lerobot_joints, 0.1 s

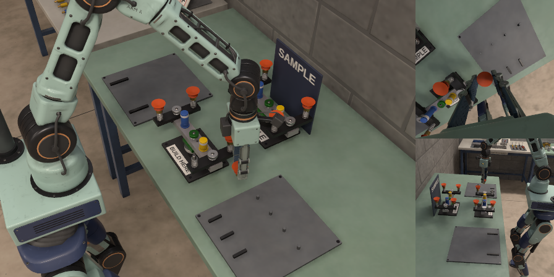R joints -3 24 -27 112 15 47 -16, 449 -146 1016, 1 0 -100, -27 -96 0, 39. Torso joints 415. Base. Camera 32 -833 1935, 30 63 -72, 90 -43 0
{"j1.pos": -3.4, "j2.pos": 23.7, "j3.pos": -27.2, "j4.pos": 112.0, "j5.pos": 14.6, "j6.pos": 47.0, "j7.pos": -16.1, "grip.pos": 28, "t1.pos": 415.1, "forward.pos": 0.0, "left.pos": 0.0, "turn_left.pos": 0.0}

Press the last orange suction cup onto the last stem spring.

{"j1.pos": -10.0, "j2.pos": 16.3, "j3.pos": -28.3, "j4.pos": 118.7, "j5.pos": 10.4, "j6.pos": 47.5, "j7.pos": -8.8, "grip.pos": 28, "t1.pos": 415.1, "forward.pos": 0.1, "left.pos": 0.0, "turn_left.pos": 0.0}
